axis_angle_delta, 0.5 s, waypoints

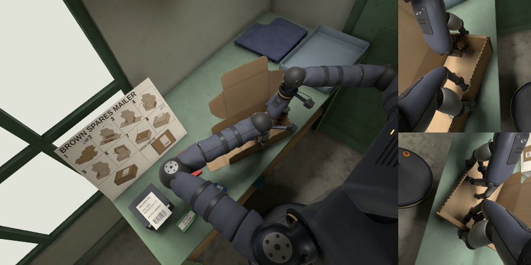R 472 -123 839, 0 -38 -92, 2 92 -38, 0, tips 17 37 122, 18 57 122, 7 45 65, -10 42 58, -22 42 52. L 416 8 836, -24 14 -96, -77 58 27, 38, tips 19 -29 125, 25 -50 124, 1 -113 126, -8 -22 91, -21 -38 94. Camera 69 321 1712, 51 -11 -86, -43 -89 -14

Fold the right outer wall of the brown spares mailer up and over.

right position: 0.0 0.4 0.4; rotation: 1.00 0.00 0.02 20.4; thumb: 0.5 3.6 -2.1; index: 0.2 -1.8 -0.9; middle: 0.0 0.1 0.0; ring: -0.1 0.0 -0.1; little: 0.0 0.0 0.0
left position: -0.2 0.1 -0.8; rotation: 0.31 0.93 -0.17 3.5; gripper: 2.3; thumb: -0.5 -1.1 -0.3; index: -0.2 0.4 -0.2; middle: 0.2 -0.2 0.0; ring: 0.0 0.1 -0.1; little: 0.1 -0.1 0.1
